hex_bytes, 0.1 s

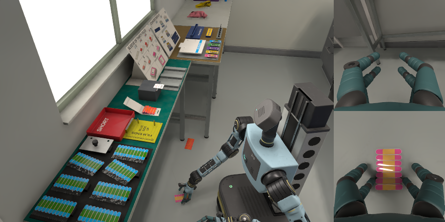R 67 1652 1141, -40 92 -5, -12 0 99, 93, tips 19 -54 132, 19 55 131, -19 38 132, -19 -40 132. L 130 1256 669, -95 30 -3, 2 17 98, 40, tips 19 28 131, 19 -28 131, -19 -28 131, -19 28 131. Base. Camera 1675, -2 60 80, 100 3 0

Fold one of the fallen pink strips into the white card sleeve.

8328067AD8028628012B0800800800800800800800800800800800800800800800800800800A55800800800800800800800800800800800800800800800
